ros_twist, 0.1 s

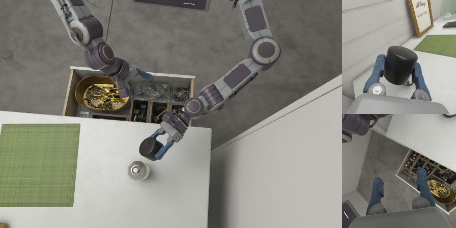R 418 -47 225, 8 53 -84, 70 -63 -33, 72. L 609 29 207, 79 -61 -11, -56 -64 -53, 56. Base. Camera 682 94 973, -24 -4 -97, -14 99 0

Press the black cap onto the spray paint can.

right_twist: {linear: {x: 0.000, y: 0.000, z: 0.000}, angular: {x: 0.00, y: 0.00, z: 0.00}}
right_gripper: {position: 0.072}
left_twist: {linear: {x: 0.081, y: -0.050, z: 0.012}, angular: {x: -0.70, y: 0.17, z: 0.23}}
left_gripper: {position: 0.048}
cmd_vel: {linear: {x: 0.000, y: 0.000}, angular: {z: 0.00}}
